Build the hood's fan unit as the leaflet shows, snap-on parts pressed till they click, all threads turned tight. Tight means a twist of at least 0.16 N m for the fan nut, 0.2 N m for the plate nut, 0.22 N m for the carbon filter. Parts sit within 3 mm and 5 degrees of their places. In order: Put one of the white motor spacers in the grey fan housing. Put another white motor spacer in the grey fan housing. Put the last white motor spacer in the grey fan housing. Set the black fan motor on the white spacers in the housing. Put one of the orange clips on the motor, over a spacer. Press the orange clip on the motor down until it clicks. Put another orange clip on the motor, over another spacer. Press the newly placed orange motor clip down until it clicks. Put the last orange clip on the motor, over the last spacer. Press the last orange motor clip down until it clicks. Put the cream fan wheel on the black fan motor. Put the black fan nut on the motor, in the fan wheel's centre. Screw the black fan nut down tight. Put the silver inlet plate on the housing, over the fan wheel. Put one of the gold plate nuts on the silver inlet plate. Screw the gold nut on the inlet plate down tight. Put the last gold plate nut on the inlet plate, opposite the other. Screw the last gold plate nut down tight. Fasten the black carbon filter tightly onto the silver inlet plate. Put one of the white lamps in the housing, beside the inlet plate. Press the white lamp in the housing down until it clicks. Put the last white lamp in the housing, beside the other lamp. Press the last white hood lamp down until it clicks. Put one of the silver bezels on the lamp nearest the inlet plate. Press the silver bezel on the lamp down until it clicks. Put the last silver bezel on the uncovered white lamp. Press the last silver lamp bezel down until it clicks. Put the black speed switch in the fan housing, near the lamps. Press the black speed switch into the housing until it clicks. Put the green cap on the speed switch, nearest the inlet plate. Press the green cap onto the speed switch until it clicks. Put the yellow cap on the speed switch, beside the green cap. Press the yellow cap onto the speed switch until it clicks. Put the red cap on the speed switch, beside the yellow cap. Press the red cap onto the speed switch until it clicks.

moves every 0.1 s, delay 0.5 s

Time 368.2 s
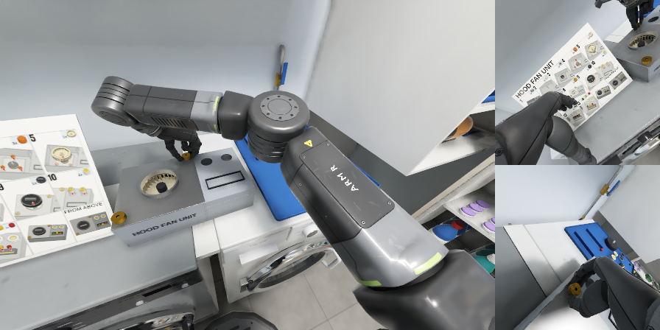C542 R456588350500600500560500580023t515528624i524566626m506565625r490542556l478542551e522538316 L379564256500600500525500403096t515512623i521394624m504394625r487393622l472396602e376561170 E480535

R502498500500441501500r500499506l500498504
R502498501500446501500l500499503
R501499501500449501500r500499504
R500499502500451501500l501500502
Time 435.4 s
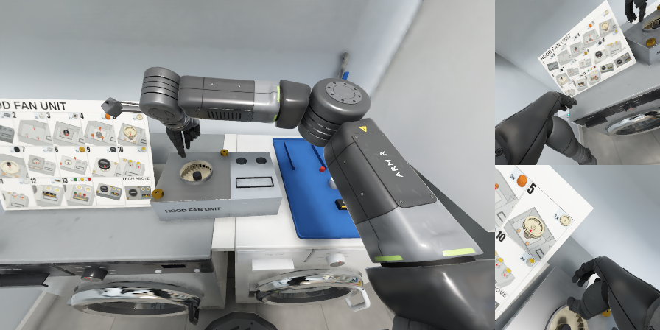C542 R456581350499600501483499599028t515526624i523568626m506568625r490540566l479539560e539536322 L378564256500600500525500403096t515512623i521394624m504394625r487393622l472396602e375562170 E480535

hold
hold
R502493499
R504487500t500497500i500503500m501503500
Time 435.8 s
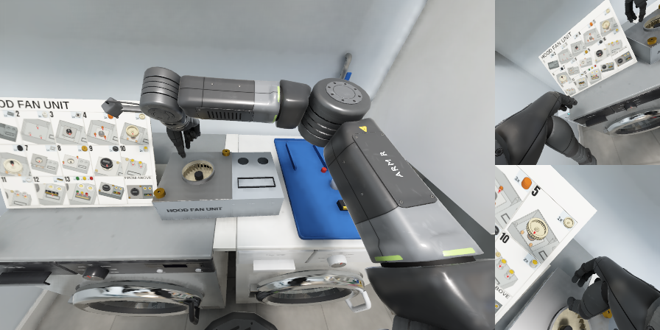C542 R456581350500600501483499599028t515526624i523568626m506568625r490540566l479539560e541536321 L378565256500600500525500403096t515512623i521394624m504394625r487393622l472396602e376562170 E480535

R512487501500501500500t500491500i500509500m501509500
R521493501t500486500i500514500m500514500
R534500502500502500500t500484500i500516500m500516500
R544503504500503500500t500483500i500517500m500517500
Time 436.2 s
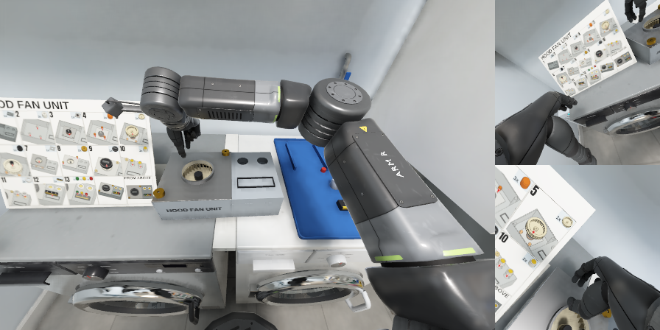C542 R456581350500600501483499598028t515526624i523568626m506568625r490540566l479539560e541536321 L378565256500600500525500403096t515512623i521394624m504394625r487393622l472396602e375562170 E480535

R555506505500504500500t500482500i500517500m500517500e549501501
R560507505500504500500t500482499i500517499m500517500
R562507505500504500500t500487498i500512498m500513499
R563507505499505500500m500507500
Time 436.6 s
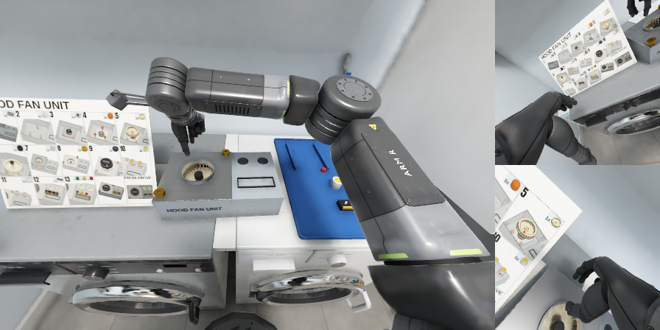C542 R463578351500600501484499599055t515512624i523582626m506582625r490540566l479539560e547535322 L378565256500600500525500403096t515512623i521394624m504394625r487393622l472396602e375562170 E480535

R564507506499505500500m500503500
R563507506499504500500t500499500e553508484
R563507506500504499500
R563507505500504499500
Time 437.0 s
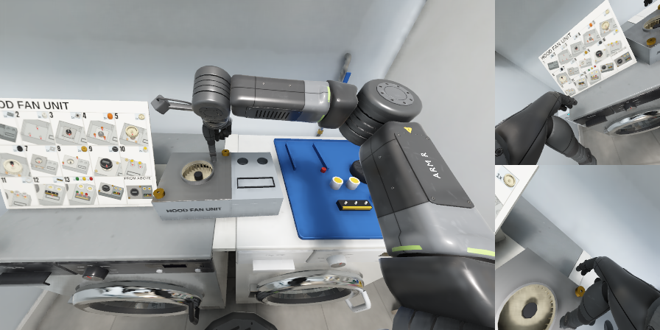C542 R484581353499600501489499599096t515490624i524605625m506604625r490540566l479539560e567537322 L378565256500600500525500403096t515512623i521394624m504394625r487393622l472396602e375562170 E480535

R563507505500505500500
R564507506500505500500
R563507506500505500500e544513468
R563507506500504499500e542512465
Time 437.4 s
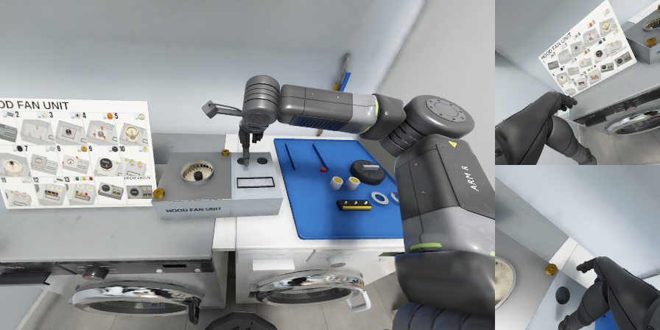C542 R508584355499600501495499600096t515487623i523602625m507606625r490540566l479539560e588540316 L378565256500600500525500403096t515512623i521394624m504394625r487393622l472396602e375562170 E480535

R562507506500504500500
R562507506499504500500
R563507506499505500500
R562507506500505499500
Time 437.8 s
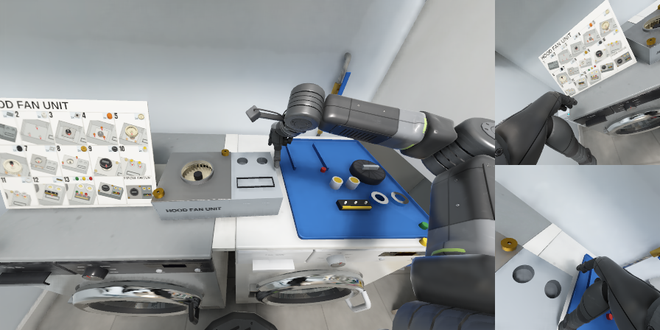C542 R533587357499600501502499600096t515488623i523602625m507606625r490540566l479539560e607547305 L378564256500600500525500403096t515512623i521394624m504394625r487393622l472396602e375562170 E480535

R562508506500505499500
R562508506500504500500
R562508506500504500500
R562507506500504500500
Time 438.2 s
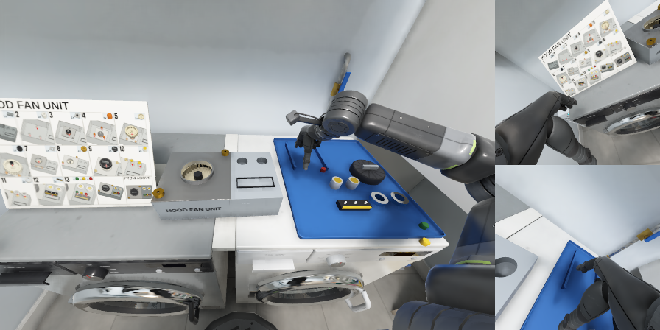C542 R557590359499600500507500600096t515488623i523602625m507606625r490540566l479539560e620552291 L378564256500600500525500403096t515512623i521394624m504394625r487393622l472396602e375562170 E480535

R561507506500505499500
R561507506500505500500
R559507506500505500500e506507481
R556506506501504500500e505507485
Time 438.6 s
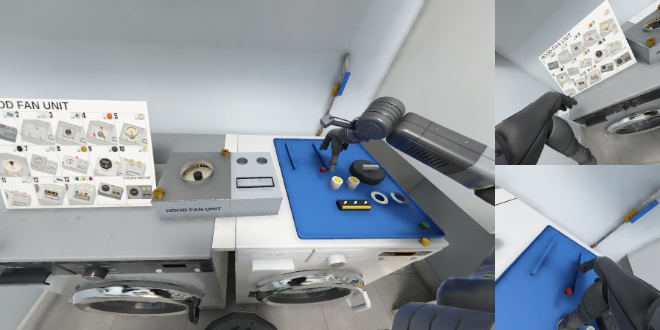C542 R581593361499600500513500599096t515488623i523602625m507606625r490540566l479539560e628557277 L378564256500600500525500403096t515512623i521394624m504394625r487393622l472396602e375562170 E480535

R545506504500503499500e504505490
R533505503500502499500e503502494
R519505502e502501497
R509507501e502501498
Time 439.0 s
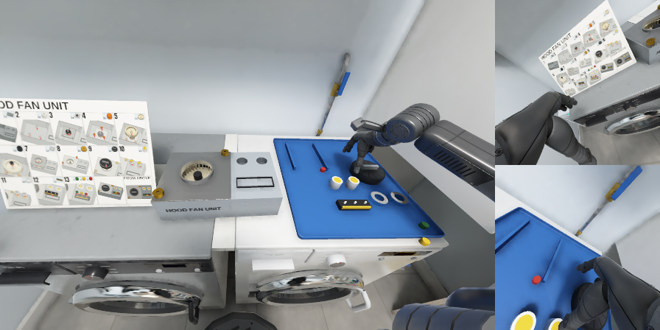C542 R604596363499600500519500598096t515488623i523602625m507606625r490540566l479539560e631560268 L378564256500600500525500403096t515512623i521394624m504394625r487393622l472396602e375562170 E480535

R502506501e501500499
R500504501e500500499
R500502500500501500500e501500500
Re500500500
